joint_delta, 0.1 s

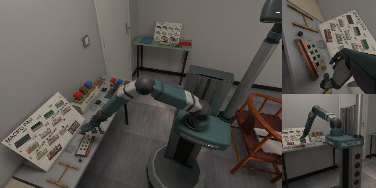R joints 69 57 83 -1 -18, 305 -642 805, -14 -16 -98, 58 -82 5, 22, tips 17 22 107, 17 73 108, 6 44 74. Torso joints 617. Base. Camera 696 -69 1691, -69 -31 -65, -41 91 1

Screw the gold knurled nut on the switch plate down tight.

R496512489483407497t500502500i500497500m500500501 B500500500
